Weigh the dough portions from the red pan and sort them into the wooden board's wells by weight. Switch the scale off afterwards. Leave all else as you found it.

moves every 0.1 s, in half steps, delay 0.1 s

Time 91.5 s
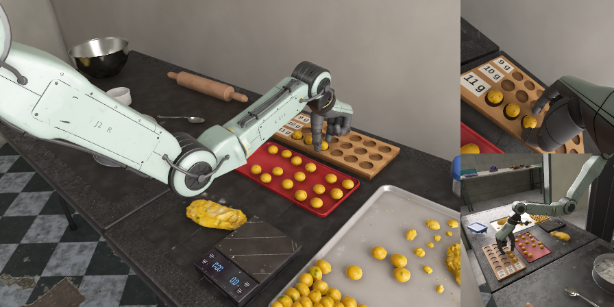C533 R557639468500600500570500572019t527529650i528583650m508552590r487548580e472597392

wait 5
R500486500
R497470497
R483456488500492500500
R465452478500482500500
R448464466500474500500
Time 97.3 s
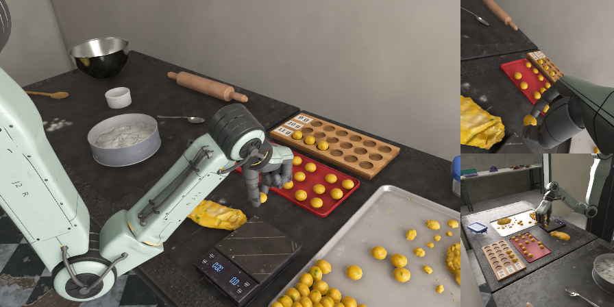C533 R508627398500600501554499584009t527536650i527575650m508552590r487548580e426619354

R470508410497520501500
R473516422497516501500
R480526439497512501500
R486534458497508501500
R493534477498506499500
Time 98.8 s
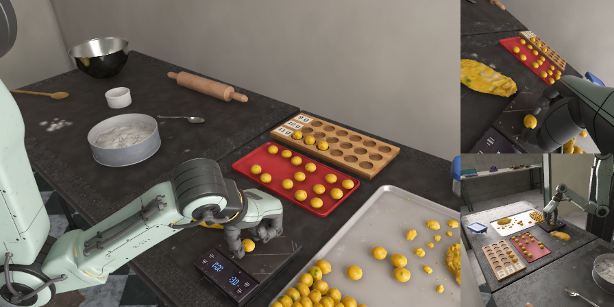C533 R501636378500600500566500575020t527529650i528584650m508552590r487548580e408619353

hold
hold
hold
hold
hold
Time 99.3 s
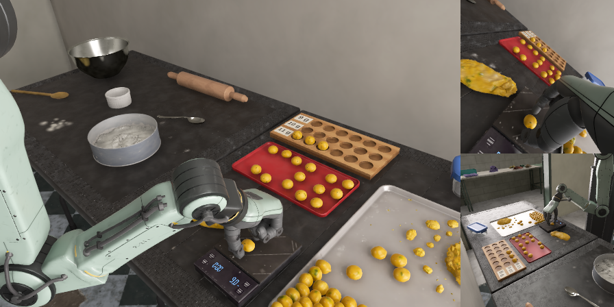C533 R501636378500600500566500575020t527529650i528584650m508552590r487548580e408619353

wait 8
Rt500508500i500491500
hold
hold
hold
hold
hold
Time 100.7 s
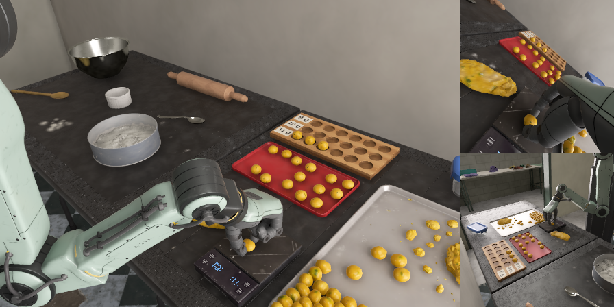C533 R501636378500600500566500575009t527536650i528575650m508552590r487548580e408619353

hold
hold
hold
R500482500
R500464500
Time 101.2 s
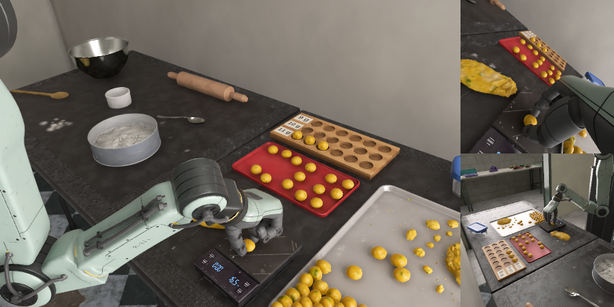C533 R501635378500600500566500575008t527536650i528575650m508552590r487548580e409619353

R500460500
R500466500
R500480500
hold
hold
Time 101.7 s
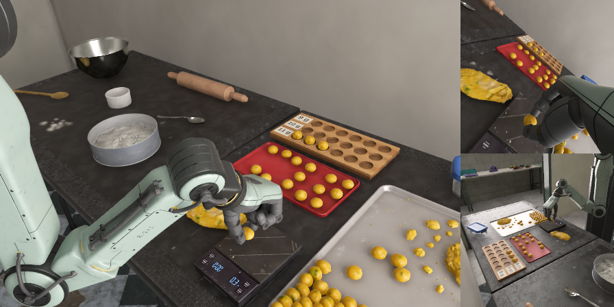C533 R501628378500600500566500575008t527536650i528575650m508552590r487548580e414619353

hold
R508500515
R517498533
R528498556500502500500
R536498575
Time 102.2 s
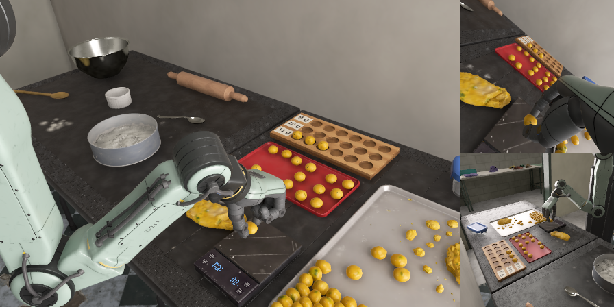C533 R505628385500600500567500574008t527536650i528575650m508552590r487548580e418619353

R540498589
R544500597502502501500
R545500599
R547498600501502498500
R547498600501504498500
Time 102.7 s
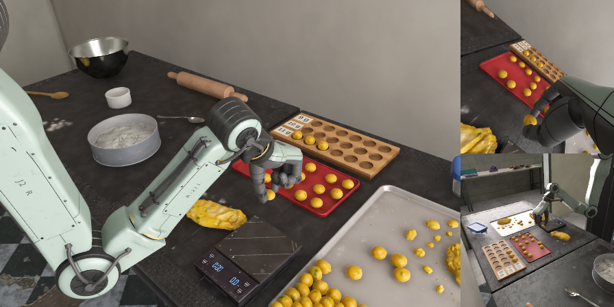C533 R517628411499600499568501573008t527536650i528575650m508552590r487548580e435618359

R547500600
R545500599503502499500
R546500597503502499500
R548500598503504499500
R547498600
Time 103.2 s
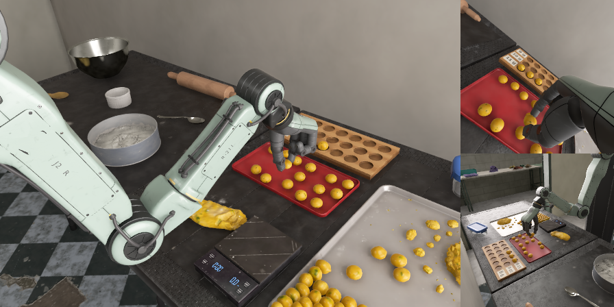C533 R530628438499600499570501571008t527536650i528575650m508552590r487548580e450613373

R547498600503502497500
R548500598501504496500
R548500598
R548498598503502499500
R548498598503502499500
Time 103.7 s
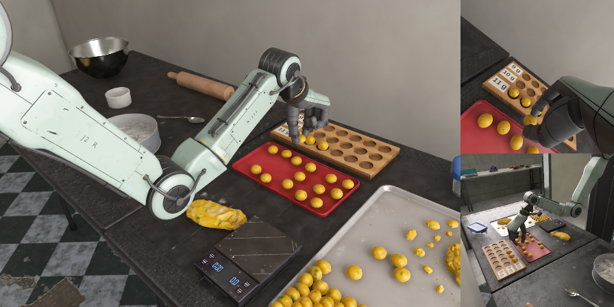C533 R543628466499600499572501570008t527536650i528575650m508552590r487548580e464602390

R546500597503502499500
R544500590503504499500
R542500585
R537504573
R531510561
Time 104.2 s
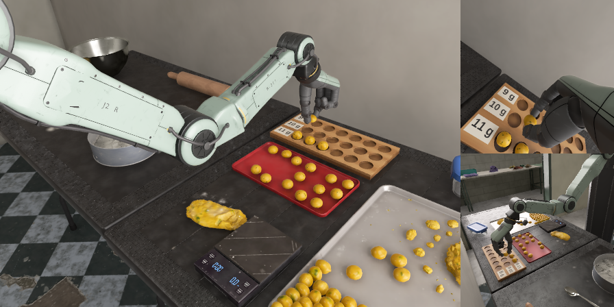C533 R554628490499600499573502568008t527536650i528575650m508552590r487548580e475585407

R527514551501502496500
R522524541
R515540530
R510544516
R505534504
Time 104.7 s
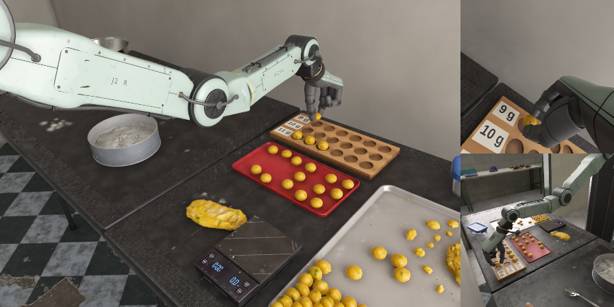C533 R559636501500600499574501568008t527536650i528575650m508552590r487548580e480572415

R503520497
hold
R501502498
hold
Rt500497500i500505500
Rt500493500i500508500
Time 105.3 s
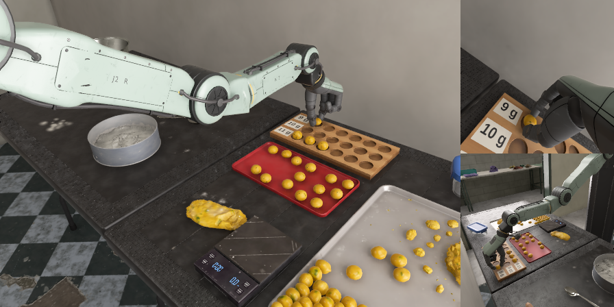C533 R559639500500600500574500568008t527536650i528575650m508552590r487548580e480572415

Ri500508500
hold
hold
hold
hold
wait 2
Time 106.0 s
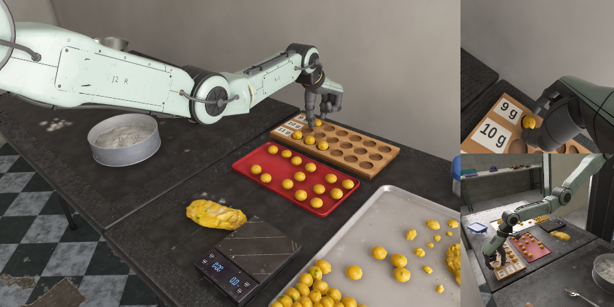C533 R559639500500600500574500568019t527529650i528584650m508552590r487548580e480572415

hold
R500484500
R499466497500502500500
R492460485500506500500
R485464468500510500500
R480468458500510500500
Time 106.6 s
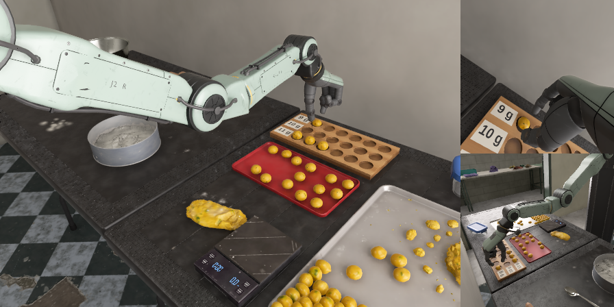C533 R557631497501600500576500564020t527529650i528584650m508552590r487548580e477579412

R475478448499514502500
R471490436499518502500
R467496428499520502500
R462498416499524502500
R457500408497528501500
